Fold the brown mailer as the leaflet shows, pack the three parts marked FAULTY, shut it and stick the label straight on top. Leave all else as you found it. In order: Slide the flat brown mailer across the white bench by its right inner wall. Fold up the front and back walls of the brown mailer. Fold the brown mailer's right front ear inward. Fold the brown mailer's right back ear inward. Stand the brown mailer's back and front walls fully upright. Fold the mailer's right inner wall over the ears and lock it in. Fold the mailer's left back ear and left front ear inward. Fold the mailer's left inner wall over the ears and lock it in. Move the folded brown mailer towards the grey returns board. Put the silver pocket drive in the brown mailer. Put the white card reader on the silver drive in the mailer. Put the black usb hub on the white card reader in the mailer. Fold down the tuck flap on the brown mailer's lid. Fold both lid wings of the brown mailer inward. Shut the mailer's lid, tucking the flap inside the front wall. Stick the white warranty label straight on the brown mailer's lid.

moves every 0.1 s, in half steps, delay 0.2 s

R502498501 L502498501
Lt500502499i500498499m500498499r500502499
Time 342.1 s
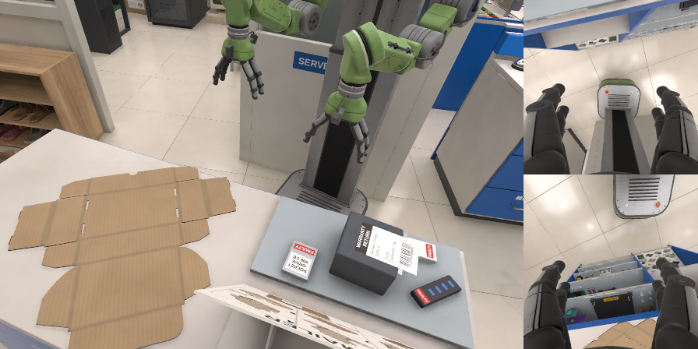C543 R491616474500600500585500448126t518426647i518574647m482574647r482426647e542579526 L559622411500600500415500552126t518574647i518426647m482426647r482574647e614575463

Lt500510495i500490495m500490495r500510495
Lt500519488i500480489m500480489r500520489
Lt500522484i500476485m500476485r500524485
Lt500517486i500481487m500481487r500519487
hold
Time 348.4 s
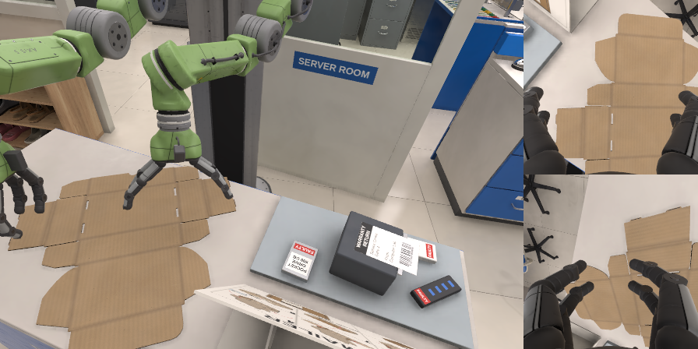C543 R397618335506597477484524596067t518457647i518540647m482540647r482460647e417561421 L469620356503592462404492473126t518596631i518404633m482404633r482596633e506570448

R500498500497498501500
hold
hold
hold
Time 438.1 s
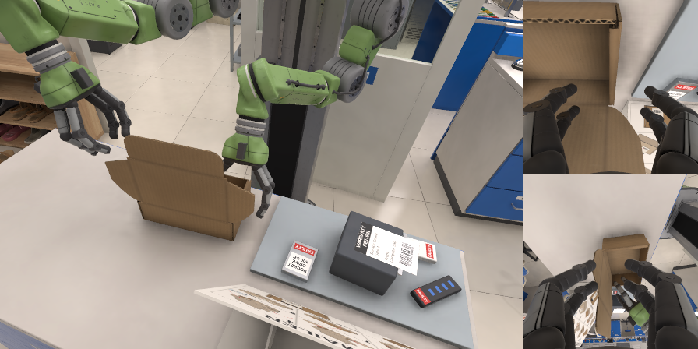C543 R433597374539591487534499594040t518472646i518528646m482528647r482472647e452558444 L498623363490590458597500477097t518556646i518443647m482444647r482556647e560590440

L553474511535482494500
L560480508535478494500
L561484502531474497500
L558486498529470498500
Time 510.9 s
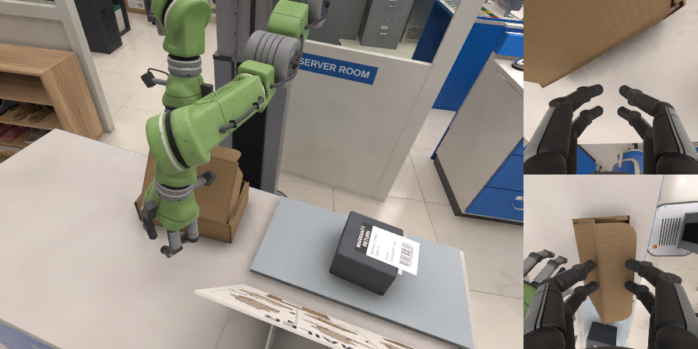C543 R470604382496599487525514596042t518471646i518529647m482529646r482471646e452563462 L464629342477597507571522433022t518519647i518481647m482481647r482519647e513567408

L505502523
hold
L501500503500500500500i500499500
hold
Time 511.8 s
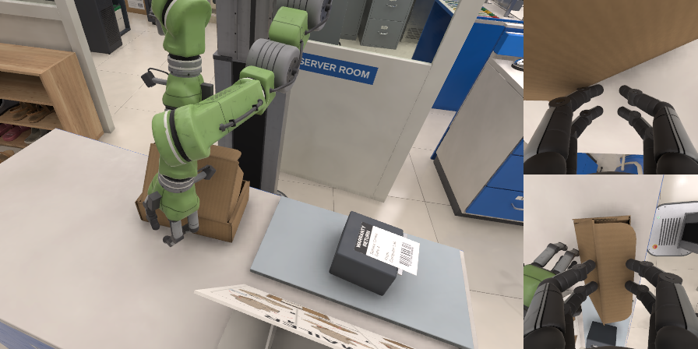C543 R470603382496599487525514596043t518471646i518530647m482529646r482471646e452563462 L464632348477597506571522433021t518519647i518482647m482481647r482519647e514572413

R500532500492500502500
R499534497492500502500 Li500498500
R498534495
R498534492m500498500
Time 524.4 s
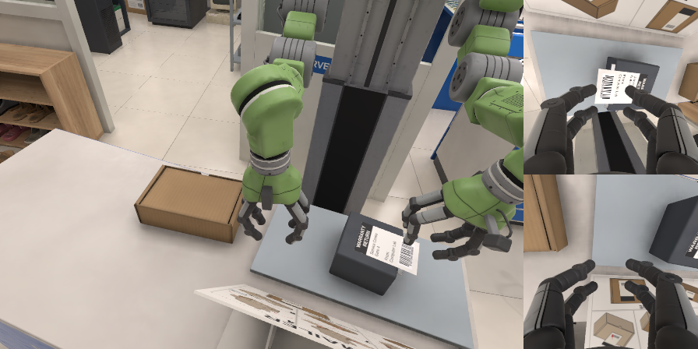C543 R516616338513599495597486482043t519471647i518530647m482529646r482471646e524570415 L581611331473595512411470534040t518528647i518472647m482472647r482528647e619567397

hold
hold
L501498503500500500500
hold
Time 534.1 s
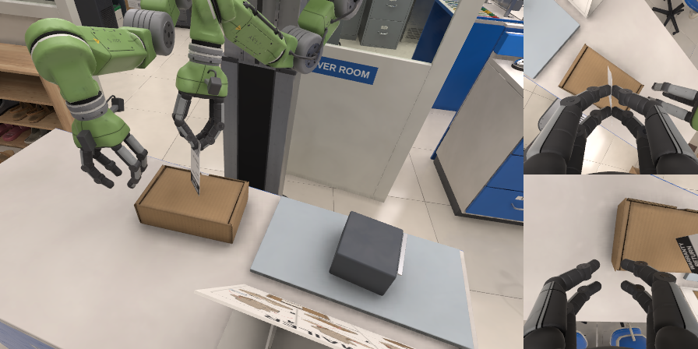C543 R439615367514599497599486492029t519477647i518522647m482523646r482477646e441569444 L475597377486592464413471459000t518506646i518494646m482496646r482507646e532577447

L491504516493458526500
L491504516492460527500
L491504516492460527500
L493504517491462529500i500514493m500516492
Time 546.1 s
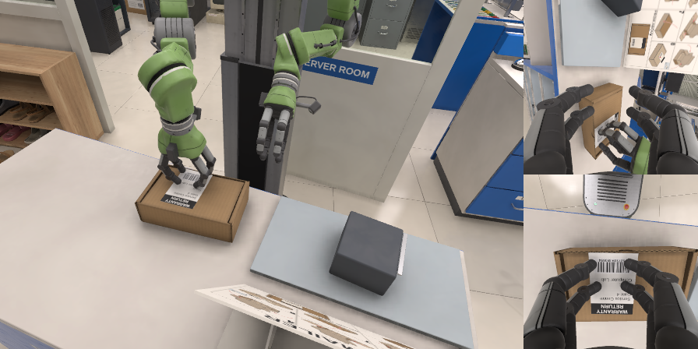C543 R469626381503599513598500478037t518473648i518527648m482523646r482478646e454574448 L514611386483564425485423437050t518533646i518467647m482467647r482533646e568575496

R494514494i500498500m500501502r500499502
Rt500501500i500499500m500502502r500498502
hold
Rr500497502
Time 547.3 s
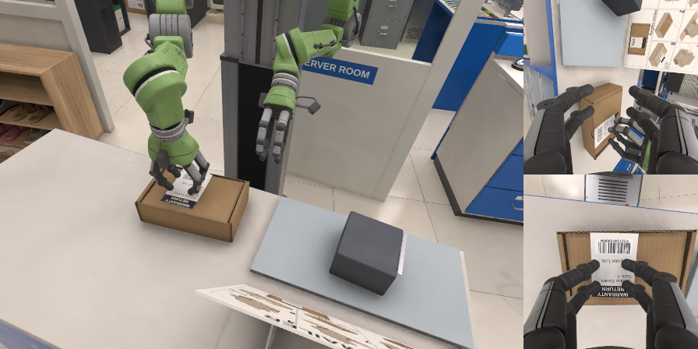C543 R466624370503599514598500478030t518477647i518523647m482524647r482476647e454568437 L514611386483565426485424437050t518533646i518467647m482467647r482533646e568576496

R495516484
R497522501
R497518501
R497520501r500501500
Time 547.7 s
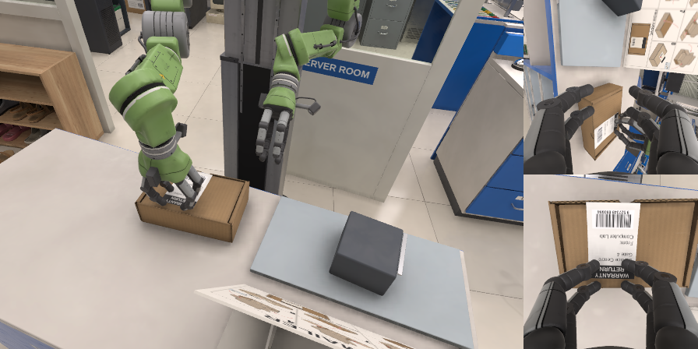C543 R465626363503599513598500478030t518477647i518523647m482523646r482476646e454566432 L514611386483564426485424437050t518533646i518467647m482467647r482533646e568575496

R496518498
R496518495
R494518494r500502501
R496518498
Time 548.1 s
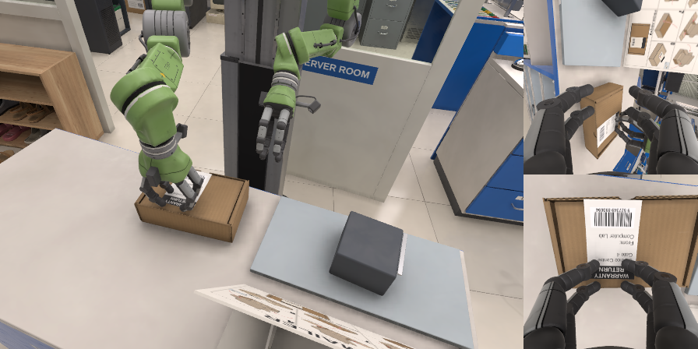C543 R465626362503599512598500478030t518477647i518523647m482523646r482476646e454566431 L514611386483564425485423437050t518533646i518467647m482467647r482533646e568576496

hold
Rm500501501r500503501
hold
hold
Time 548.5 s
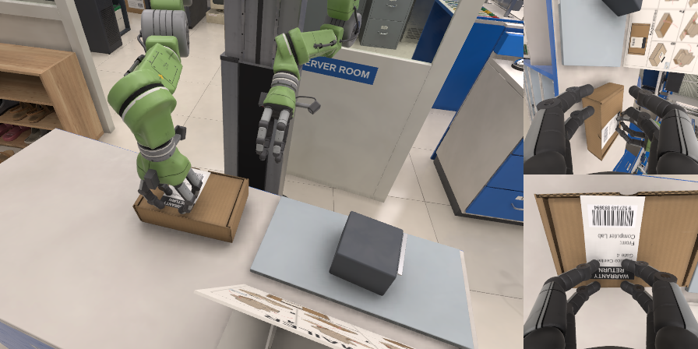C543 R465626362503599512597500478030t518477647i518523646m482523646r482476646e454565430 L514611386483564425485423437050t518533646i518467647m482467647r482533646e568576496

R498518508r500503501
R499516511
R499516513m500501501r500503501
R501514514r500503501
R501514514
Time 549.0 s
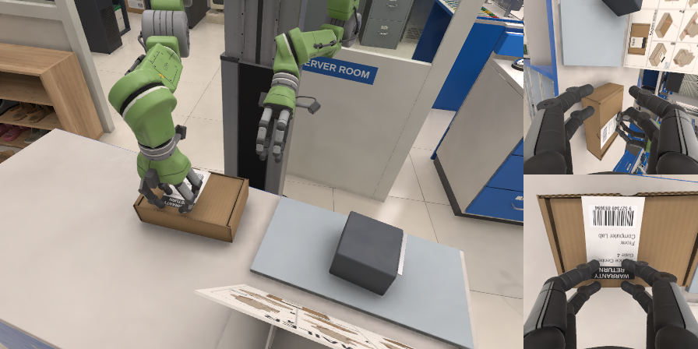C543 R465626362503599512597500478030t518477647i518523647m482523646r482477647e454566431 L514611386483564426485424437050t518533646i518467647m482467647r482533646e568576496

R499510513
R500496509
R500482504m500500501
R501480503
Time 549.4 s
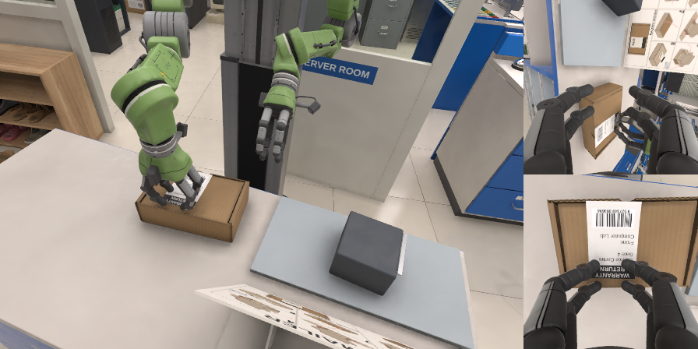C543 R465626364503599513598500478030t518477647i518523647m482524647r482479647e454567432 L514611386483564426485424437050t518533646i518467647m482467647r482533646e568576496

R500488504m500499500r500499500
R499496506m500499499r500498499
hold
R495492504498498499500t500498500i500502500m500502499r500497499
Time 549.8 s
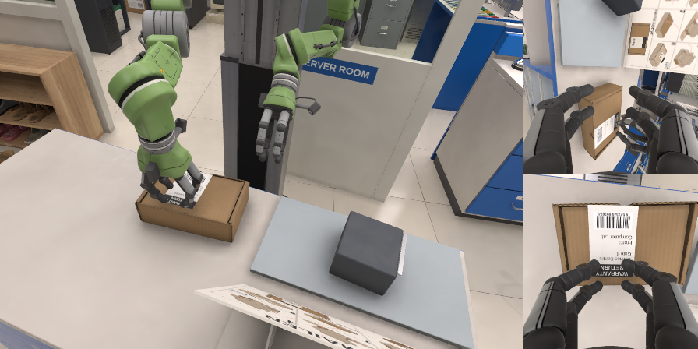C543 R465623364503599514598500478030t518477647i518523647m482523647r482478647e454566432 L514611386483565426485424437050t518533646i518467647m482467647r482533646e568575496

R476466514494496499500t500492500i500507500m500508500r500492500
R453438527488494500500t500487500i500513500m500513500r500487500
R424438538488492498500t500488500i500513500m500513500r500487500
R403454547489488496500
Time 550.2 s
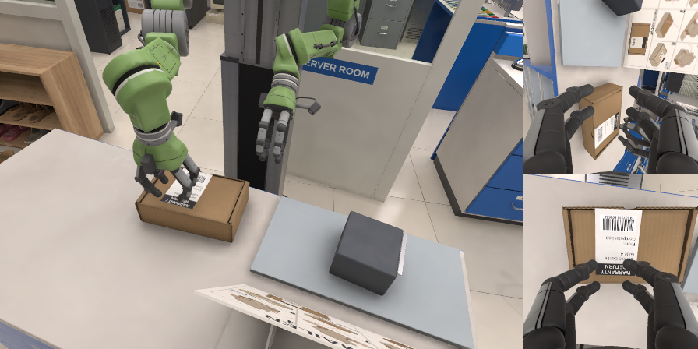C543 R460617366503600509598499480044t518469647i518530647m482530647r482471647e452566437 L514611385483565426485424437050t518533646i518467647m482467647r482533646e568576496

R391466549491486495500i500504500m500504500e457494554 Le500502500
R390468547491486495500e459488550 Le500504500
R391468545491488495500
R399470542493488496500
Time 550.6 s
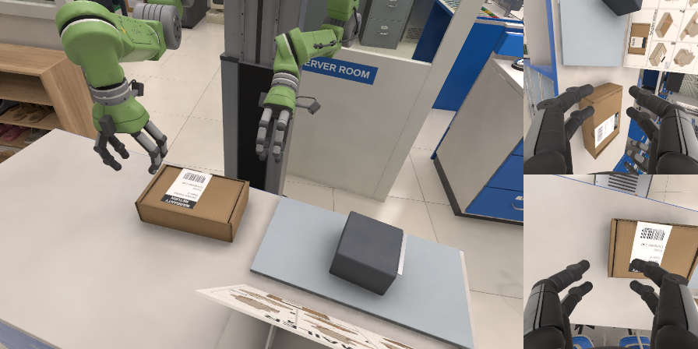C543 R439608375506600501599494490059t518462647i518538647m482538647r482463646e443566448 L514611386483564426485424437050t518533646i518467647m482467647r482533646e568576496

R433480529496492498500
hold
R498498504
hold
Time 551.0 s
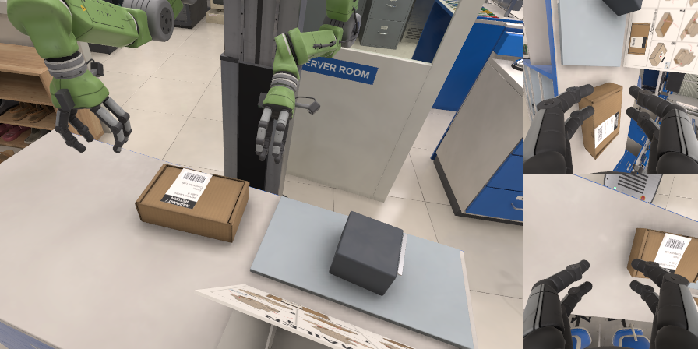C543 R425604381509600498599491496059t518462647i518538647m482538647r482463646e438564453 L514611386483565426485424437050t518533646i518467647m482467647r482533646e568576496

hold
hold
hold
hold
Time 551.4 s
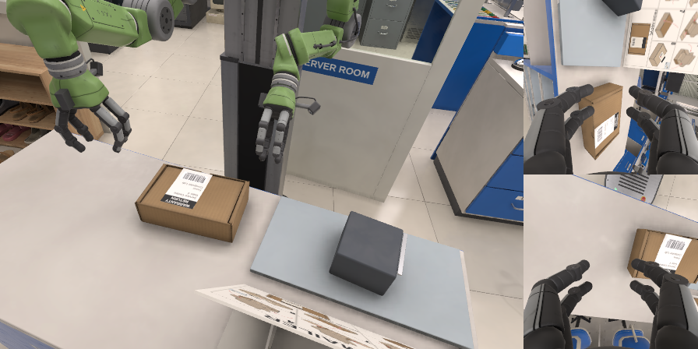C543 R425604381508600499600492495059t518462647i518538647m482538647r482463646e438564453 L514611386483565426485424437050t518533646i518467647m482467647r482533646e568576496

hold
hold
hold
hold
hold
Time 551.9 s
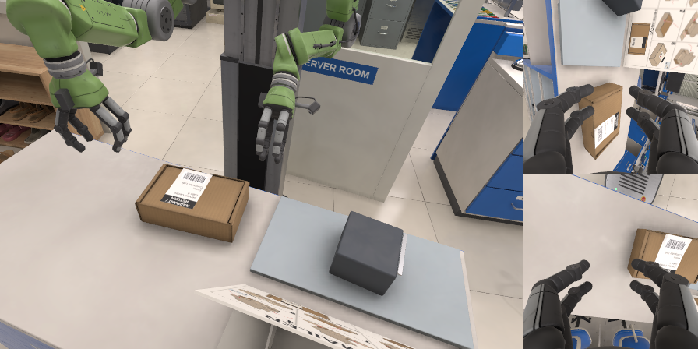C543 R425604381508600498600492495059t518462647i518538647m482538647r482463646e438564453 L514611386483565426485424437050t518533646i518467647m482467647r482533646e568576496

hold
hold
hold
hold
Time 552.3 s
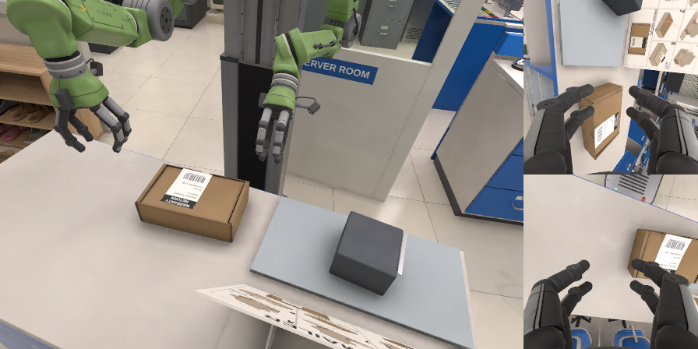C543 R425604381508600498600492495059t518462647i518538647m482538647r482463646e438564453 L514611386483565426485424437050t518533646i518467647m482467647r482533646e568576496

done
